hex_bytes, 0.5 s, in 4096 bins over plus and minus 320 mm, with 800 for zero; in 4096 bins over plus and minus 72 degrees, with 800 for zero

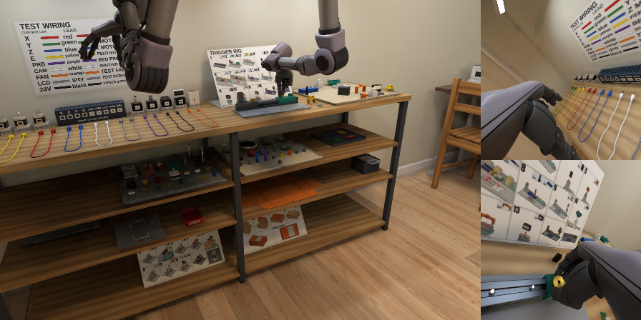R 178 324 1543, -2 100 0, 24 0 97, 19, tips 15 30 124, 22 64 125, 5 64 125, -12 41 57, -27 39 53. L -462 96 1127, -25 97 -4, 97 25 -7, 96, tips 15 12 123, 26 -105 124, 5 -106 125, -16 -106 122, -40 -102 103. Base. Camera 1236, -2 39 92, 100 5 0

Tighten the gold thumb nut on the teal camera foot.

806808800804806DC3F548008008008008008008008078058008008007FF8067F6800800800800800800000800800800800800800800800800800800800800800800800800800
